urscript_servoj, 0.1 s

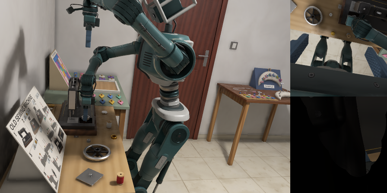R joints 71 23 -102 96 -111 73 -102, 407 -55 71, 1 0 -100, -1 -100 0, 42. L joints 127 20 -97 88 -56 97 -111, 414 44 486, 0 0 -100, 0 -100 0, 110. Torso joints 447. Base. Camera 425 1201 641, -25 -92 -32, -97 22 13
servoj([1.2382, 0.3965, -1.7808, 1.6681, -1.9339, 1.2718, -1.7730]) # right
rq_move(158) # right
servoj([2.2131, 0.3425, -1.6971, 1.5440, -0.9705, 1.6847, -1.9440]) # left
rq_move(0) # left
set_torso([0.447])
set_base([0.000, 0.000, 0.0000])

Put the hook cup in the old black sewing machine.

servoj([1.2341, 0.3902, -1.7828, 1.6647, -1.9381, 1.2701, -1.7680]) # right
rq_move(185) # right
